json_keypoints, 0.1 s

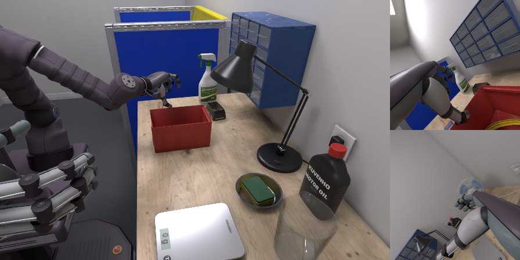R 364 -465 426, 71 70 -1, 70 -71 -1, 114, tips 15 -24 137, 21 109 141, 4 109 141, -13 110 136, -28 111 118. L 579 141 199, 49 39 -78, -49 -61 -62, 51, tips 16 5 140, 15 -89 140, 7 -35 80, -9 -32 70, -22 -32 62. Camera 491 -716 591, 17 82 -54, 98 -20 0
{"right": {"points": [278.1, -548.6, 427.9, 316.9, -416.7, 427.3, 410.8, -512.6, 425.3], "thumb": [15.1, -24.4, 137.4], "index": [21.1, 109.2, 140.6], "middle": [3.9, 109.5, 140.5], "ring": [-12.6, 110.0, 135.9], "little": [-28.1, 111.1, 118.2]}, "left": {"points": [519.4, 93.8, 292.7, 561.0, 118.6, 177.3, 596.0, 162.5, 221.4], "thumb": [15.6, 4.5, 139.6], "index": [14.7, -88.9, 140.2], "middle": [6.8, -34.8, 80.1], "ring": [-8.8, -32.2, 69.7], "little": [-22.4, -31.8, 62.4]}}

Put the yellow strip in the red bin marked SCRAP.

{"right": {"points": [277.9, -548.6, 427.9, 316.8, -416.7, 427.2, 410.6, -512.7, 425.4]}, "left": {"points": [497.7, 96.2, 308.5, 538.6, 120.8, 192.6, 574.2, 165.7, 237.6], "thumb": [15.5, 5.7, 139.4], "index": [14.6, -89.4, 140.2], "middle": [6.8, -34.9, 79.8], "ring": [-8.8, -32.1, 69.0], "little": [-22.5, -31.7, 61.9]}}
